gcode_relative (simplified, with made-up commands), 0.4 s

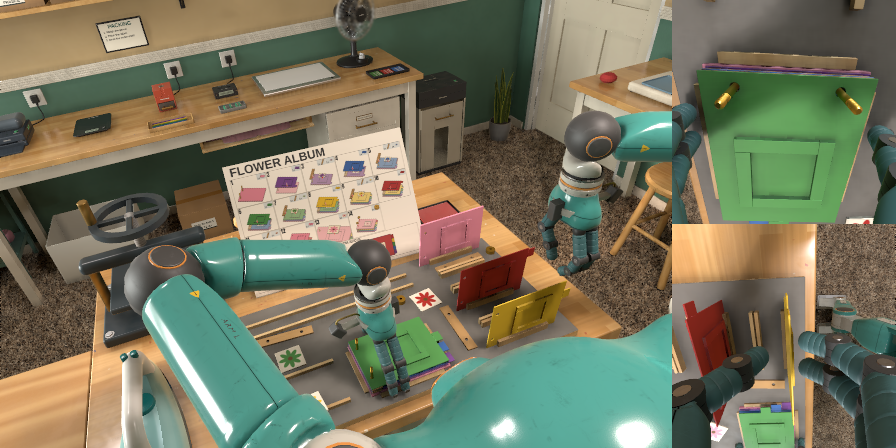R 318 -275 1064, 1 1 -100, -100 1 -1, 22, tips 0 -20 146, 12 19 146, -12 19 146. L 372 48 918, 1 -6 -100, 100 -1 1, 126, tips 0 74 146, 12 -73 146, -12 -73 146. Base. Camera -157 262 1638, 78 -23 -59, -35 -93 -10

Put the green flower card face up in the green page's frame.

T1 G91 G1 X0.0 Y0.0 Z0.0 A0.0 B0.0 C0.0 S21.9
T2 G91 G1 X-0.1 Y0.1 Z36.1
